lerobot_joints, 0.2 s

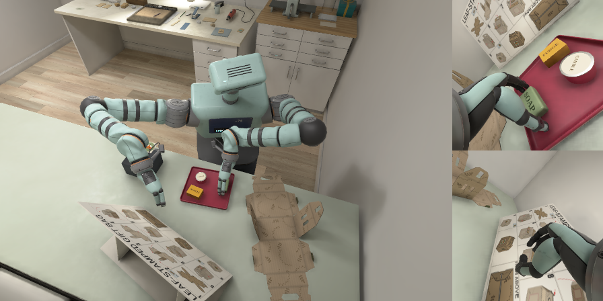R joints 118 104 -81 123 107 -56 44, 539 -260 167, 22 10 -97, 88 40 25, 11, tips 14 23 91, 14 56 91, 6 37 62. L joints 132 35 -93 132 92 -93 144, 395 -48 19, 3 -1 -100, -96 28 -3, 76, tips 13 5 104, 18 -83 105, 3 -83 105. Torso joints 115. Base. Camera 941 -102 872, -65 7 -76, 8 100 2
{"right_j1.pos": 118.4, "right_j2.pos": 103.8, "right_j3.pos": -80.5, "right_j4.pos": 122.6, "right_j5.pos": 106.9, "right_j6.pos": -56.4, "right_j7.pos": 43.6, "right_grip.pos": 14, "right_thumb_x.pos": 14.1, "right_thumb_y.pos": 22.8, "right_thumb_z.pos": 90.8, "right_index_x.pos": 14.4, "right_index_y.pos": 56.1, "right_index_z.pos": 91.4, "right_middle_x.pos": 5.6, "right_middle_y.pos": 36.8, "right_middle_z.pos": 62.2, "left_j1.pos": 131.5, "left_j2.pos": 35.1, "left_j3.pos": -92.5, "left_j4.pos": 132.0, "left_j5.pos": 91.6, "left_j6.pos": -92.7, "left_j7.pos": 144.1, "left_grip.pos": 94, "left_thumb_x.pos": 13.1, "left_thumb_y.pos": 4.9, "left_thumb_z.pos": 104.1, "left_index_x.pos": 18.3, "left_index_y.pos": -83.1, "left_index_z.pos": 105.3, "left_middle_x.pos": 3.3, "left_middle_y.pos": -83.2, "left_middle_z.pos": 105.4, "t1.pos": 115.3, "forward.pos": 0.0, "left.pos": 0.0, "turn_left.pos": 0.0}

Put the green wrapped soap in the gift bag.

{"right_j1.pos": 118.4, "right_j2.pos": 103.8, "right_j3.pos": -80.5, "right_j4.pos": 122.6, "right_j5.pos": 106.9, "right_j6.pos": -56.4, "right_j7.pos": 43.6, "right_grip.pos": 14, "right_thumb_x.pos": 14.0, "right_thumb_y.pos": 22.9, "right_thumb_z.pos": 90.8, "right_index_x.pos": 14.5, "right_index_y.pos": 56.1, "right_index_z.pos": 91.9, "right_middle_x.pos": 5.6, "right_middle_y.pos": 36.9, "right_middle_z.pos": 62.4, "left_j1.pos": 131.6, "left_j2.pos": 35.1, "left_j3.pos": -92.5, "left_j4.pos": 132.0, "left_j5.pos": 91.6, "left_j6.pos": -92.7, "left_j7.pos": 144.1, "left_grip.pos": 77, "left_thumb_x.pos": 13.1, "left_thumb_y.pos": -5.0, "left_thumb_z.pos": 104.1, "left_index_x.pos": 17.3, "left_index_y.pos": -74.6, "left_index_z.pos": 105.3, "left_middle_x.pos": 3.3, "left_middle_y.pos": -75.2, "left_middle_z.pos": 105.4, "t1.pos": 115.3, "forward.pos": 0.0, "left.pos": 0.1, "turn_left.pos": 0.0}
